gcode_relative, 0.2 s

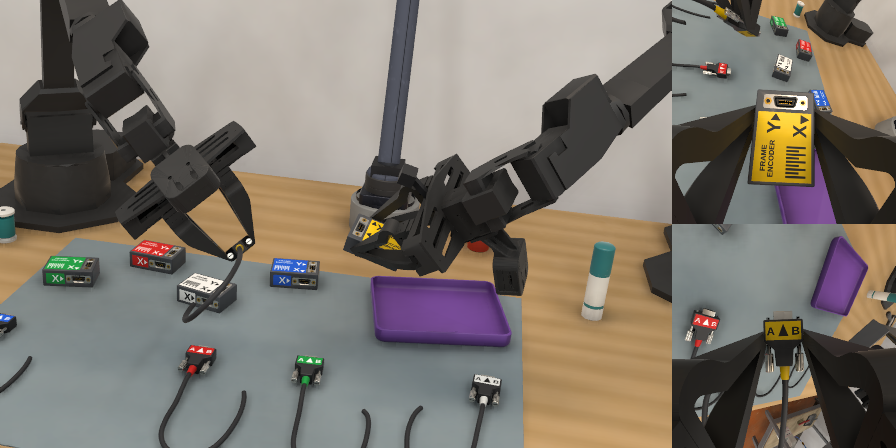R 389 -111 128, -23 53 -81, -47 67 57, 28. L 350 22 136, -28 -78 -56, -95 13 28, 40. Camera 1203 120 522, -91 -14 -40, -18 98 6

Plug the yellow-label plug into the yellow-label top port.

T1 G91 G1 X-6.0 Y22.0 Z16.3 A6.8 B-7.4 C6.4 S24.0
T2 G91 G1 X-0.5 Y-0.1 Z0.1 A-0.2 B-0.1 C-0.2 S35.0
